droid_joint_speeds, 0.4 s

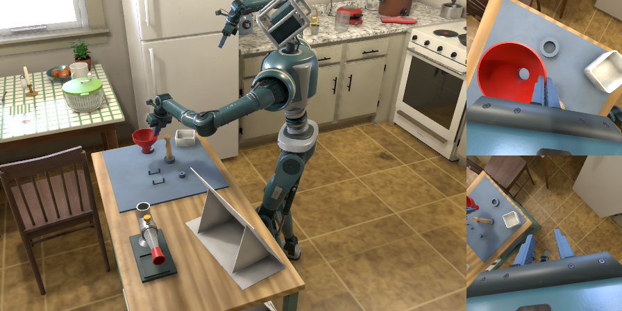R joints -19 130 44 115 -65 69 41, 437 -236 464, 42 7 -91, 15 -99 0, 40. L joints 66 41 -70 78 -114 70 -2, 610 240 160, 34 -12 -93, -58 -81 -11, 3. Torso joints 476. Base. Camera -335 1920 1248, 26 -80 -54, -95 -31 0

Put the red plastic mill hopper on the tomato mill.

[0.00, 0.00, 0.00, 0.00, 0.00, 0.00, 0.00, 0.64, -0.05, 0.69, 0.17, 0.53, 0.05, 0.16, 0.51, 1.00, 0.000, 0.000, 0.000, 0.000]
